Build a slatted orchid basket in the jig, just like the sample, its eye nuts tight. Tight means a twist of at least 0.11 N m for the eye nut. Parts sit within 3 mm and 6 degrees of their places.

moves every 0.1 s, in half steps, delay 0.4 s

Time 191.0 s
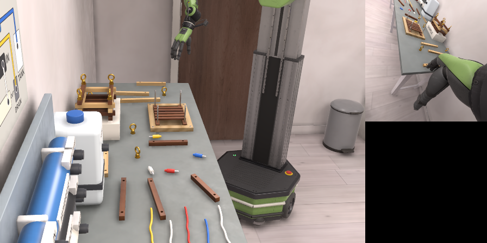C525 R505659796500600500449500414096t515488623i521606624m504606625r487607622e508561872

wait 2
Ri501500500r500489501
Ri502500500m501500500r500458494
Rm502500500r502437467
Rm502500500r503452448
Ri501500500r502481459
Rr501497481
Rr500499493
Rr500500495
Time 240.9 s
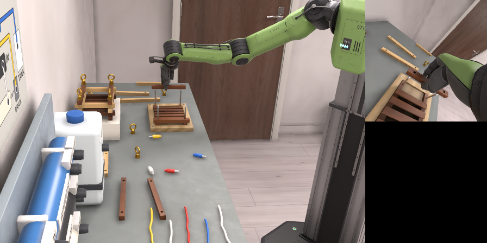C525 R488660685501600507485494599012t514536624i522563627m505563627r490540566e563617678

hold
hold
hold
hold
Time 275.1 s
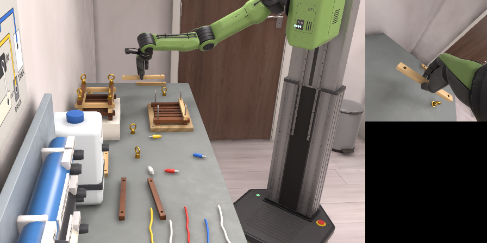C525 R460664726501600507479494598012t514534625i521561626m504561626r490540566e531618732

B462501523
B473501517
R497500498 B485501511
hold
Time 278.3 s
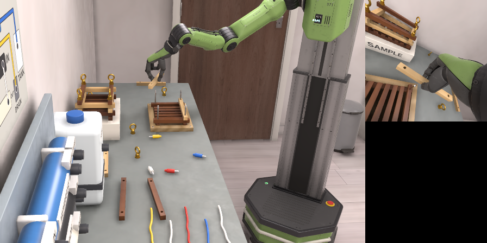C525 R478652683502600501401502516012t514534625i521561626m504561626r490540566e553619730

R504494465499486502500
R503498488
R501500498
hold
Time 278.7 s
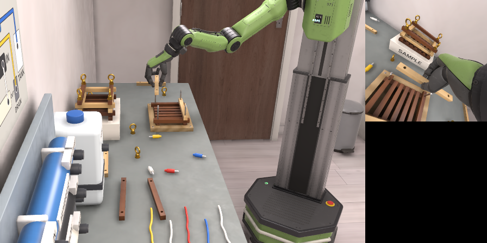C525 R480651666502600501401503490012t514534625i521561626m504561626r490540566e555616720

R501502498
R501516498
R501532498497500501500
R503536499
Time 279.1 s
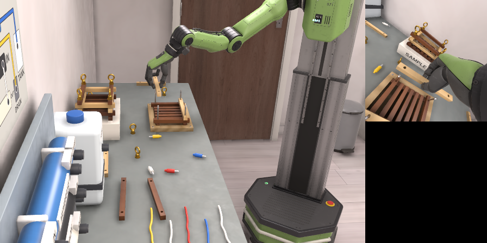C525 R480650662502600501401502484012t514534625i521561626m504561626r490540566e556615717

R501528498497500501500
R501518498
hold
R502502501
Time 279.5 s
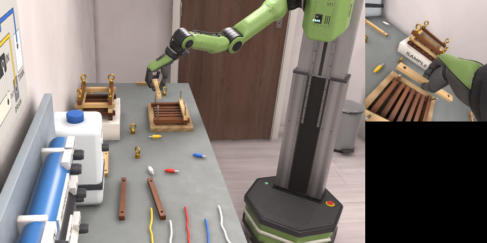C525 R481654661502600500401502484012t514534625i521561626m504561626r490540566e556616717

hold
R500500500
hold
hold
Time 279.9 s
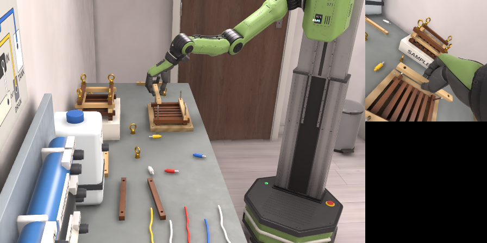C525 R481658661501600499401501484012t514534625i521561626m504561626r490540566e557617718

hold
R499500502500502500500
R497502505
R497502505500502500500
R499502502
R500506500
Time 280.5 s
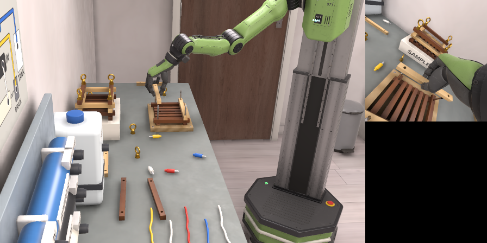C525 R481658661501600499401501484012t514534625i521561626m504561626r490540566e557618718

R501510498
R502512501
R500512500
R500510500
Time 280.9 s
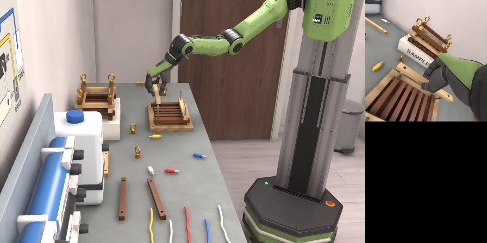C525 R480659662502600499401501485012t514534625i521561626m504561626r490540566e557617718

R500510500500500500500
hold
hold
hold
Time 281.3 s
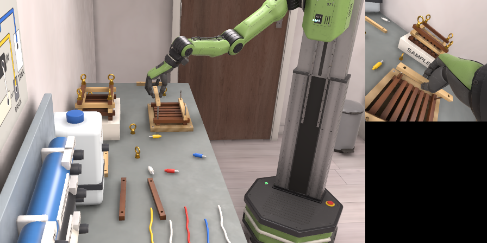C525 R480661662502600498401502485012t514534625i521561626m504561626r490540566e557618718

hold
hold
R501492498
R501484498
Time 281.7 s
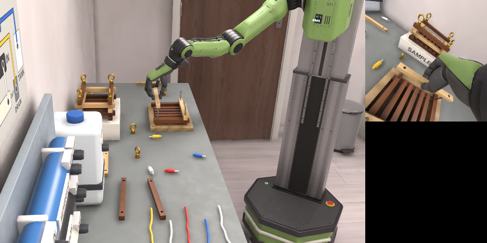C525 R480663662502600498401502485012t514534625i521561626m504561626r490540566e558618718

R500478500
R500480500
R500486500
hold
hold
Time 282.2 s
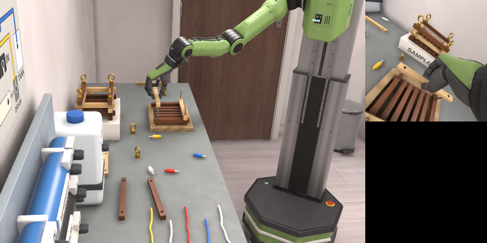C525 R480661662502600498401502485012t514534625i521561626m504561626r490540566e557618718

R500498500
hold
hold
hold
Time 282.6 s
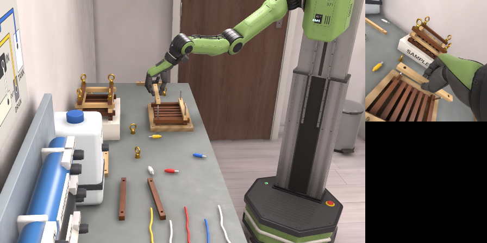C525 R480658662502600499401501485012t514534625i521561626m504561626r490540566e557617718

R502504501
R503508502499498502500
R503510502
R502508501
R500508500
R501510498
R500510500
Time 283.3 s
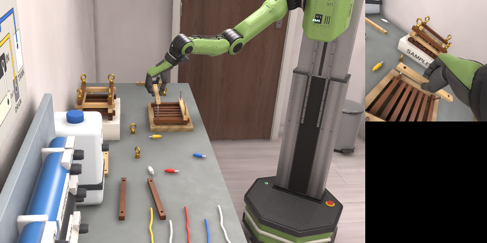C525 R480659662501600499401501485012t514534625i521561626m504561626r490540566e557618718

R500510500
R500506500
hold
R502500501
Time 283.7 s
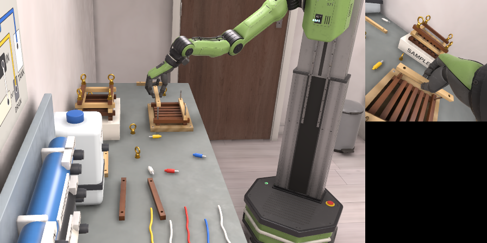C525 R480661662501600498401501484012t514534625i521561626m504561626r490540566e558619718

hold
hold
R500500500
hold
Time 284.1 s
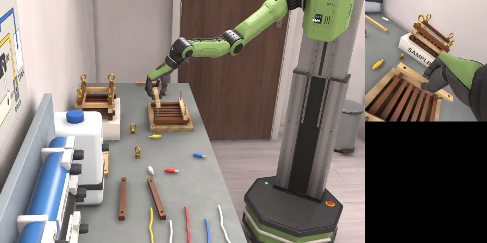C525 R480662662501600498401501484012t514534625i521561626m504561626r490540566e558619718

hold
R500510500
R500524500
R500534500499500497500
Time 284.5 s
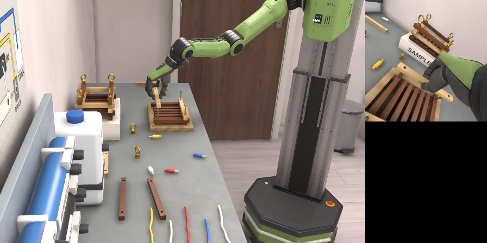C525 R480662662501600498401501484012t514534625i521561626m504561626r490540566e558619718

R502538501
R502536501498500499500
R500534500
R500528500498500499500
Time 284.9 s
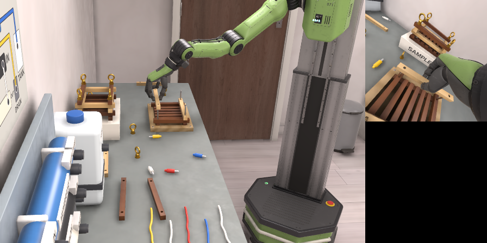C525 R480665662501600498401501484012t514534625i521561626m504561626r490540566e558619718

R500520500
R500510500
hold
hold
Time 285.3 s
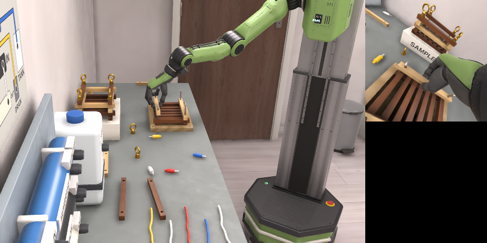C525 R481673662503600497401502484012t514534625i521561626m504561626r490540566e559619717

Rt499501500i500496499m500498500
R500498500i500499500m500499500
R500496500t500499500i500501500m500501500
R500490500t500499500i500503500m500502500
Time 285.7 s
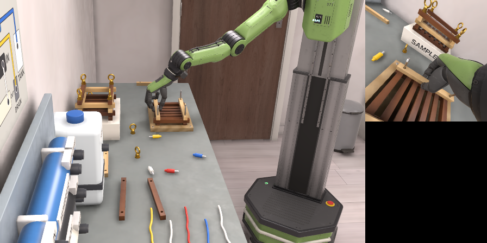C525 R480676662503600497401503484012t514534625i521561626m504561626r490540566e559619716

R500474500t500498500i499504500m500503500
R500456500502502501500t500496500i499504500m500504500
R501434503503502502500t501491499i501507499m501508499
R500422512503506502500i503505499
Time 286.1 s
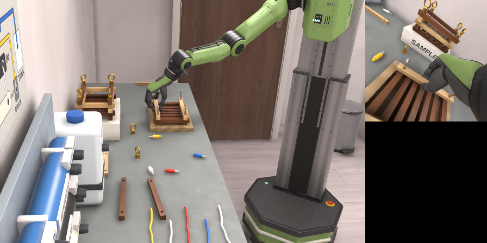C525 R480675662503600497401502484014t514532625i521562626m504561626r490540566e559619717

R497440537503518499500m502504500
R493470563503530495500m501501500
R491490578503536495500i501500500m501500500
R493494579502536497500
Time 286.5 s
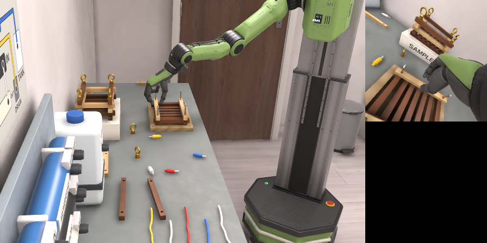C525 R480666662502600498401502485024t514528625i520567626m504567626r490540566e558619718

R494494580503536499500
R497492580504536500500
R498490578503536502500
R499490576503536502500
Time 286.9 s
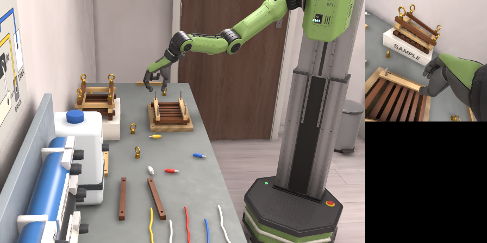C525 R479658673503600499400504504033t515523624i523570625m506571626r490540566e555619724

R502488575504536505500
R503486574503536506500
R505486570503534506500
R506486569506534506500
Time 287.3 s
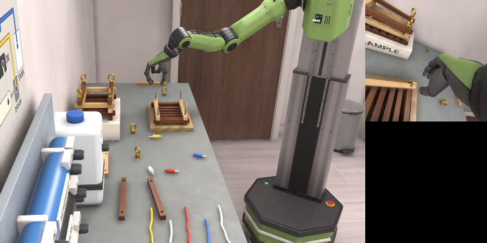C525 R478656690503600500405503530033t515523624i524570625m506571625r490540566e553620734

R507488567506534506500
R507490562505536508500
R507494560503536506500
R507498555504536505500
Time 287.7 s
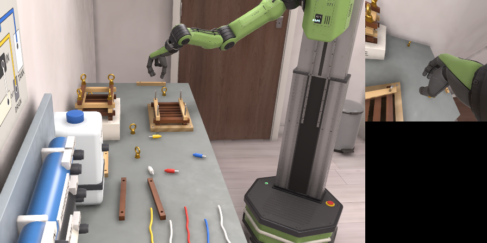C525 R478654705499600501416498554033t515523624i524570625m506571625r490540566e552620743

R507508551503536502500
R507518544503534499500
R507532532500530496500
R506540517498524492500
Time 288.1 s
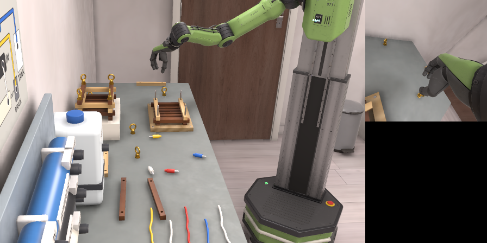C525 R479652719494600505433492574033t515523624i524570625m506571625r490540566e551618750

R505528508500514493500
hold
R502500501500500500500
hold
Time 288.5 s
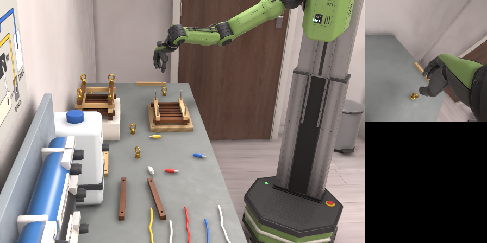C525 R480655728496600507453492588033t515523624i524570625m506571625r490540566e550618750

B501500499
B508500490
B520500474
B535499456
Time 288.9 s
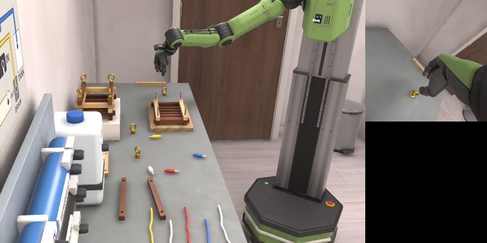C525 R480659729500600507458494591033t515523624i524570625m506571625r490540566e550618748

R495502497 B546498442
B552497434
R497502501500502500500 B552497434
B548497440
